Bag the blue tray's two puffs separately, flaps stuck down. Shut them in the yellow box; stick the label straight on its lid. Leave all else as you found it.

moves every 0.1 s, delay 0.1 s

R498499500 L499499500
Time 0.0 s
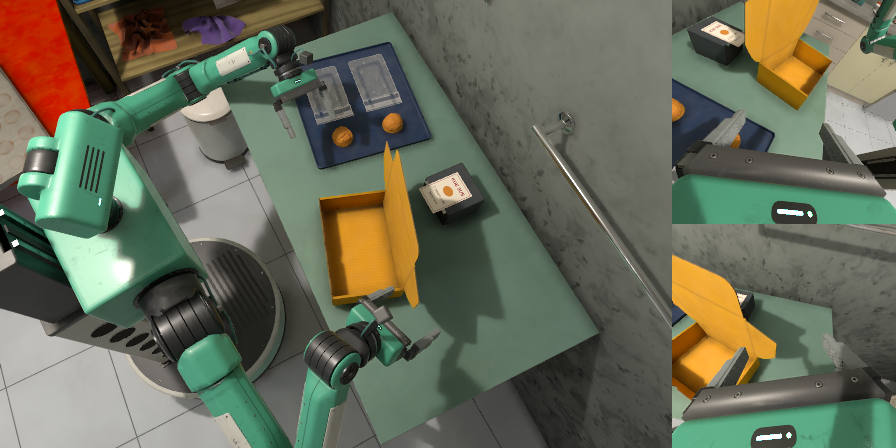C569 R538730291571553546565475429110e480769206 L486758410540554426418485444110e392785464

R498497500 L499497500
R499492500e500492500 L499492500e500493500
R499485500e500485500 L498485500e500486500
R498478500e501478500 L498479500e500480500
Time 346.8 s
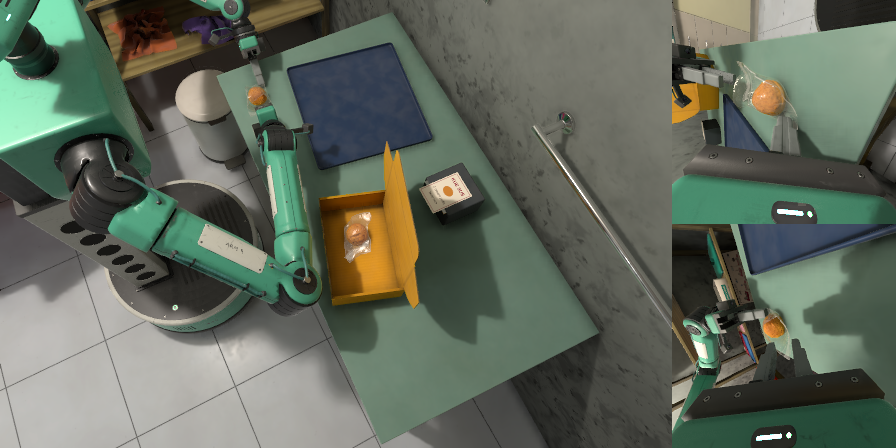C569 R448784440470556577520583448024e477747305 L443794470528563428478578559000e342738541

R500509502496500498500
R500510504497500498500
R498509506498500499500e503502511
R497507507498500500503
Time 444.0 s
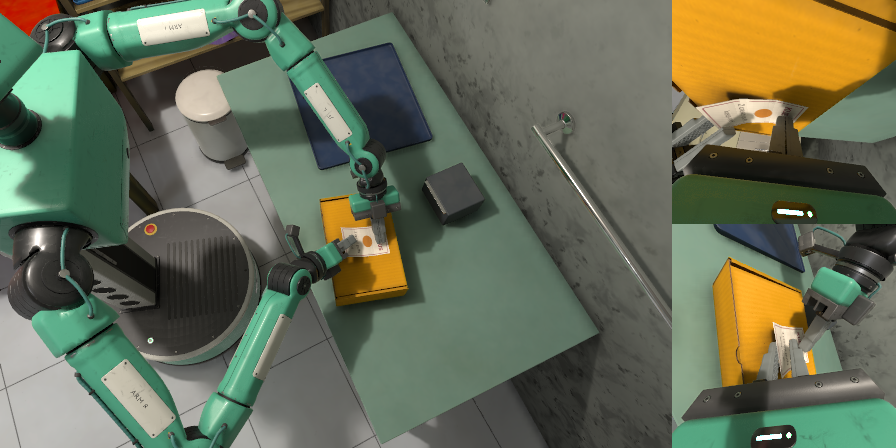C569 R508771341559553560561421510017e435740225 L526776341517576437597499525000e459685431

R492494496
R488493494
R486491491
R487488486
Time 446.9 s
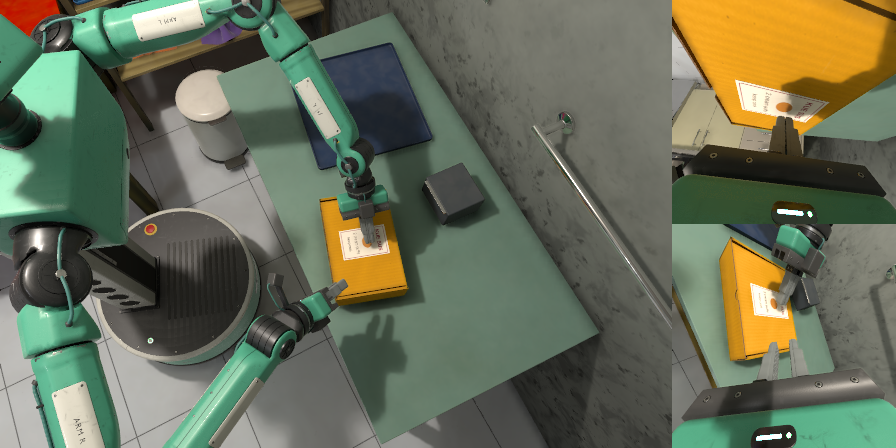C569 R503754310559553560561421510017e414714204 L518773340517576438597499525000e458678432

L497509500
L499508500
L499504501
hold
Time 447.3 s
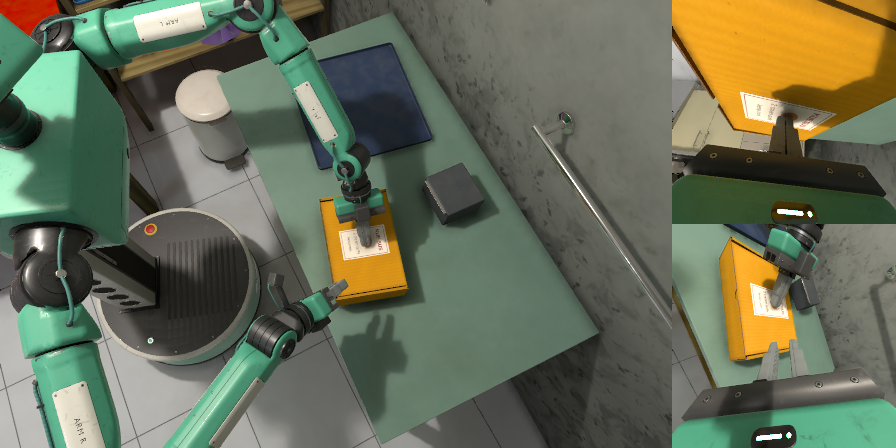C569 R503754310559553560561421510017e414714204 L517776339517576438597499525000e458680432

hold
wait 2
L498500501
L495492500
L490484499
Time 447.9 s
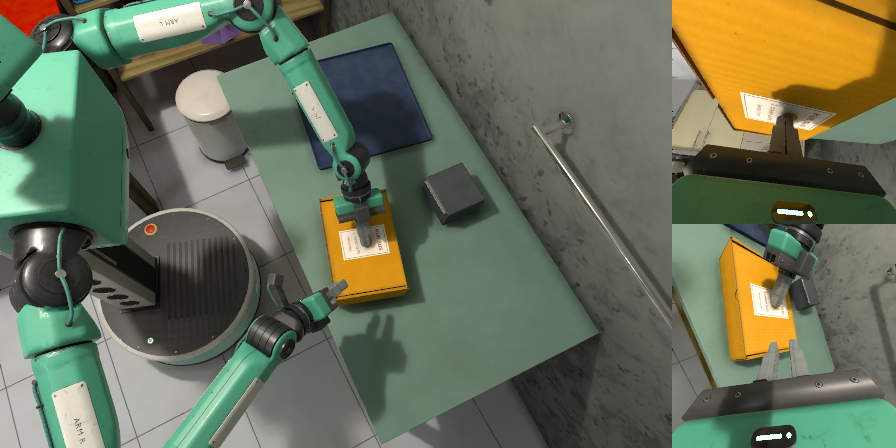C569 R503754310559553560561421510017e414714204 L517776339517576438597499525000e458680432

L480485498
L471495497
L477505497
L489510498
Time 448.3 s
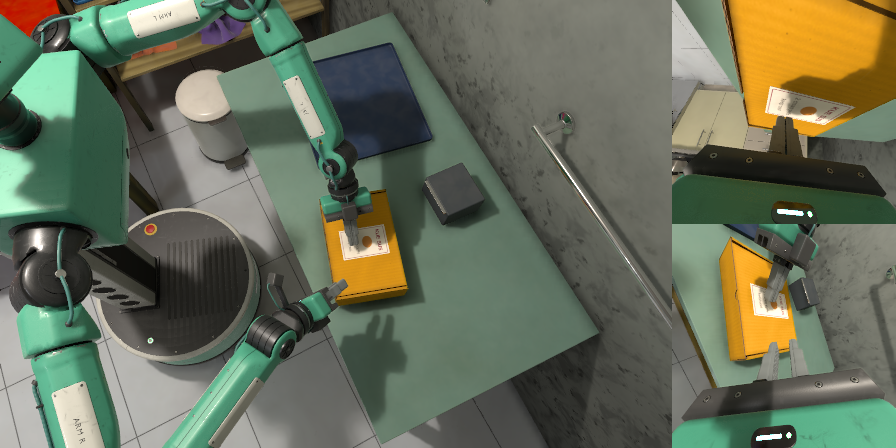C569 R503754310559553560561421510017e414714204 L508773338517577438597499525000e456672432

L497512500
L499510501
hold
L498502501
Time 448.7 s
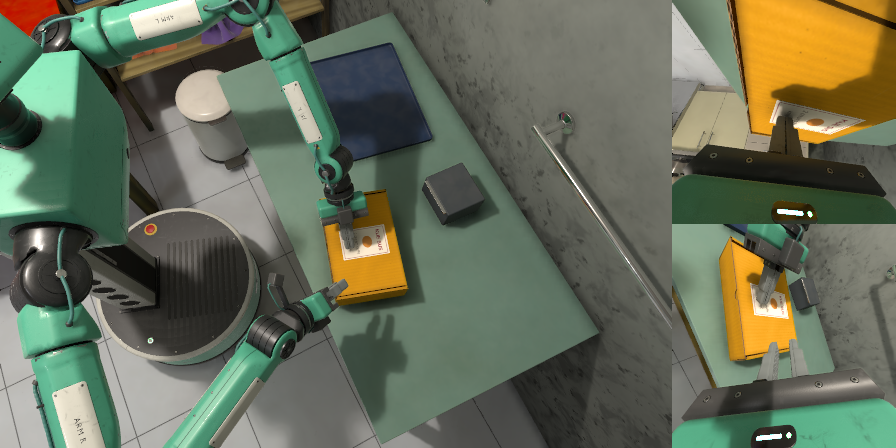C569 R503754310559553560561421510017e414714204 L507776338517576438597499525000e457674432

hold
hold
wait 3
R499496499500500500509 L498488501
R500493497500500500524 L497474503500500501516
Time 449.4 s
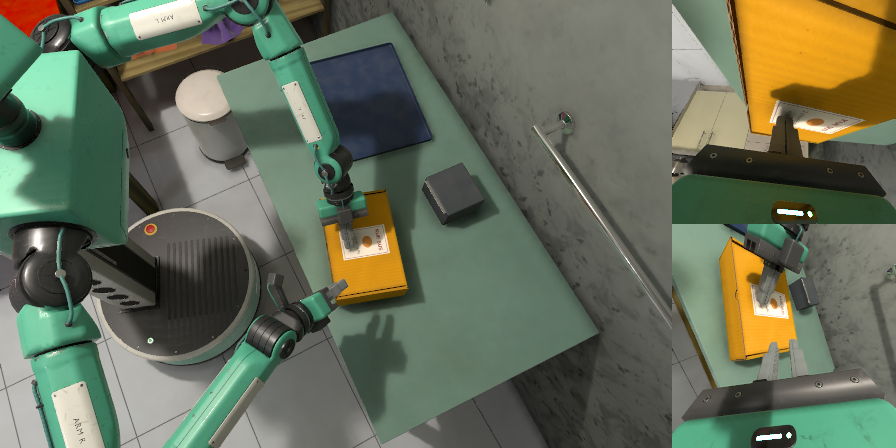C569 R503754310559553560561421510017e414714204 L507776338517576438597499525000e457674432

R500489494 L496464513500500500500
R499488493500500500515 L491465527500500500530
R500487493 L488469540
R500487494500500500515 L486474547500500500528
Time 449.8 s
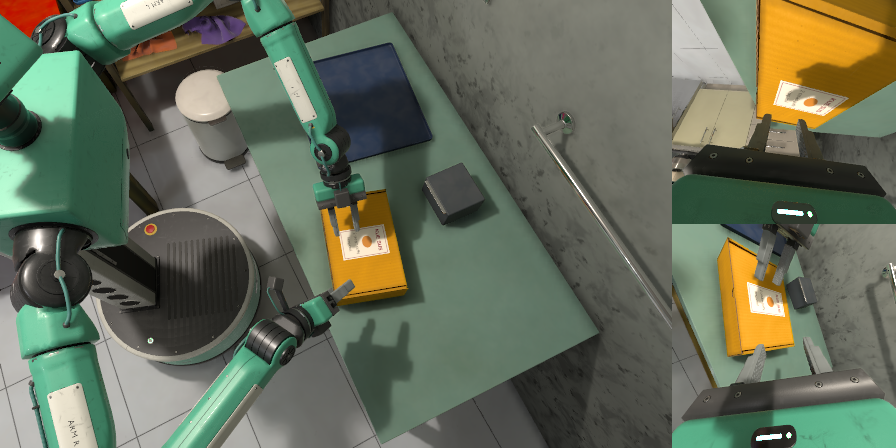C569 R503750307559553561561421510056e413711203 L505763345517576438597500525041e453664438

R501488493 L486477550
R501488493499500499509 L486478549500501500519e478489545
R500490493 L488481542e479493540
R499492495500500500500 L490486532e483496529
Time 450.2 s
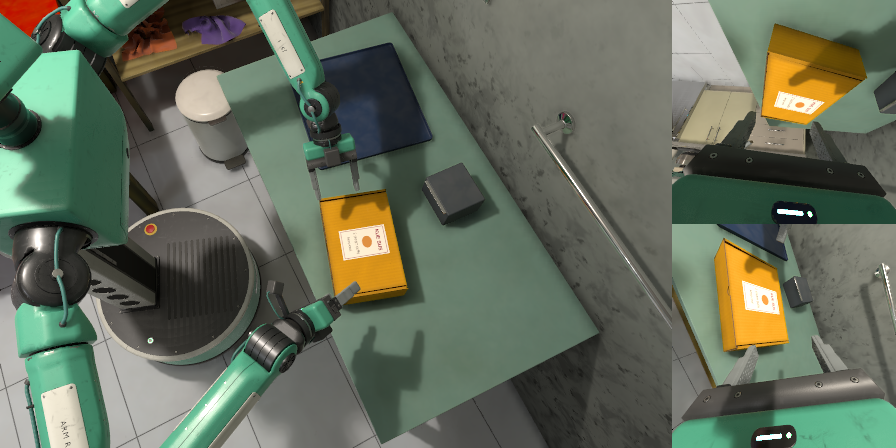C569 R504745304559553560561421510080e410708201 L500753365517576438597499525081e444656456

L494492518
R500498499
hold
hold
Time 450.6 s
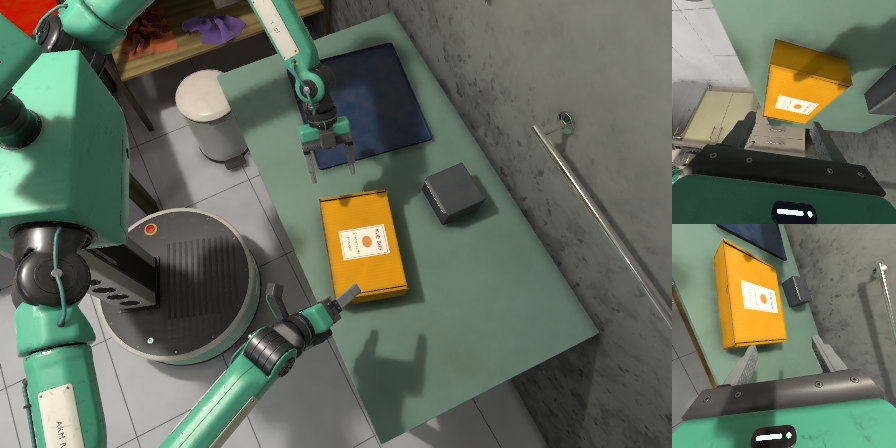C569 R504744303559553560561421510080e409707201 L498751372516576438597499524081e439654464

hold
hold
hold
hold
